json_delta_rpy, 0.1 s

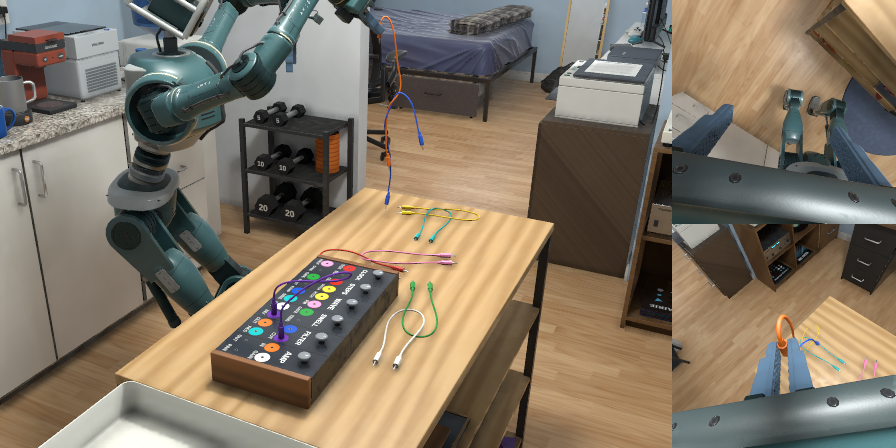R 582 -122 1321, 65 37 -67, 50 -87 0, 10. L 331 251 1152, 0 0 -100, 0 -100 0, 110. Base. Camera 546 -1992 1621, -3 91 -41, 100 4 1

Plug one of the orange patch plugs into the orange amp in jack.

{"right": {"position": {"x": -0.2, "y": -0.1, "z": 4.5}, "rotation": {"roll": 0.6, "pitch": -0.7, "yaw": 1.3}, "grip": 0.00}}
